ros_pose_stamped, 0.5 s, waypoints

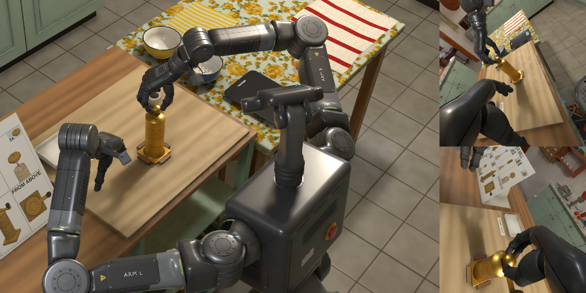R 507 -103 200, 0 -1 -100, 65 76 0, 18, tips 16 30 124, 24 63 125, 6 64 125, -10 41 58, -22 40 52. L 419 168 233, 0 0 -100, -26 97 0, 96, tips 15 12 123, 23 -106 124, 6 -106 125, -10 -40 66, -21 -39 60. Base. Camera -418 1008 1571, 37 -58 -72, -78 -61 9
right_pose: {position: {x: 0.5075, y: -0.1032, z: 0.1996}, orientation: {x: 0.347, y: 0.938, z: -0.004, w: 0.004}}
right_gripper: {position: 0.0182}
right_thumb: {thumb_x: 0.0163, thumb_y: 0.0302, thumb_z: 0.1243}
right_index: {index_x: 0.0242, index_y: 0.0631, index_z: 0.1252}
right_middle: {middle_x: 0.0058, middle_y: 0.0637, middle_z: 0.1253}
right_ring: {ring_x: -0.0099, ring_y: 0.0412, ring_z: 0.0577}
right_little: {little_x: -0.0215, little_y: 0.0405, little_z: 0.0522}
left_pose: {position: {x: 0.4187, y: 0.1676, z: 0.2330}, orientation: {x: -0.131, y: 0.991, z: 0.002, w: 0.001}}
left_gripper: {position: 0.0960}
left_thumb: {thumb_x: 0.0151, thumb_y: 0.0123, thumb_z: 0.1230}
left_index: {index_x: 0.0232, index_y: -0.1056, index_z: 0.1243}
left_middle: {middle_x: 0.0059, middle_y: -0.1062, middle_z: 0.1253}
left_ring: {ring_x: -0.0101, ring_y: -0.0397, ring_z: 0.0660}
left_little: {little_x: -0.0213, little_y: -0.0393, little_z: 0.0597}
base: {forward: 0.0000, left: 0.0000, turn_left: 0.000}

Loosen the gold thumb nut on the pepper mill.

right_pose: {position: {x: 0.5095, y: -0.1049, z: 0.1992}, orientation: {x: -0.151, y: 0.988, z: -0.006, w: 0.003}}
right_gripper: {position: 0.0032}
right_thumb: {thumb_x: 0.0144, thumb_y: 0.0432, thumb_z: 0.1203}
right_index: {index_x: 0.0230, index_y: 0.0557, index_z: 0.1229}
right_middle: {middle_x: 0.0058, middle_y: 0.0569, middle_z: 0.1223}
right_ring: {ring_x: -0.0099, ring_y: 0.0419, ring_z: 0.0564}
right_little: {little_x: -0.0214, little_y: 0.0411, little_z: 0.0508}
left_pose: {position: {x: 0.4188, y: 0.1678, z: 0.2331}, orientation: {x: -0.131, y: 0.991, z: 0.002, w: 0.000}}
left_thumb: {thumb_x: 0.0151, thumb_y: 0.0120, thumb_z: 0.1231}
left_index: {index_x: 0.0231, index_y: -0.1057, index_z: 0.1242}
left_middle: {middle_x: 0.0060, middle_y: -0.1062, middle_z: 0.1253}
left_ring: {ring_x: -0.0101, ring_y: -0.0397, ring_z: 0.0659}
left_little: {little_x: -0.0210, little_y: -0.0394, little_z: 0.0596}
base: {forward: 0.0001, left: -0.0001, turn_left: 0.000}
